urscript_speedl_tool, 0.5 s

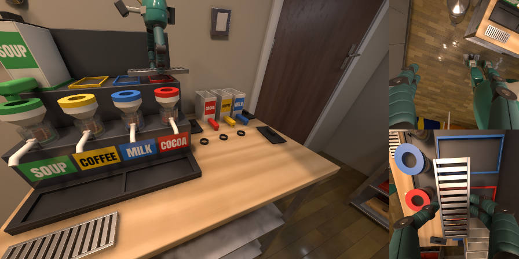R -101 42 401, -7 100 -2, -37 -1 93, 52, tips 0 -35 145, 12 35 146, -12 35 146. L -364 -75 -174, 0 100 0, 79 0 61, 126, tips 0 75 145, 12 -74 147, -12 -74 147. Base. Head -38 31. Camera 286, 0 52 85, 100 0 0

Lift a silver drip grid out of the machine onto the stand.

speedl(in_tool([0.051, -0.204, -0.017, 0.00, 0.00, 0.02]), a=5) # right
rq_move(179) # right
set_thumb([0.000, 0.000, 0.000]) # right
set_index([0.000, 0.000, 0.000]) # right
set_middle([0.000, 0.000, 0.000]) # right
speedl(in_tool([0.000, 0.000, 0.000, 0.00, 0.00, 0.00]), a=5) # left
rq_move(0) # left
set_thumb([0.000, 0.000, 0.000]) # left
set_index([0.000, 0.000, 0.000]) # left
set_middle([0.000, 0.000, 0.000]) # left
set_base([0.000, 0.000, 0.000])
set_head([0.00, 0.00])
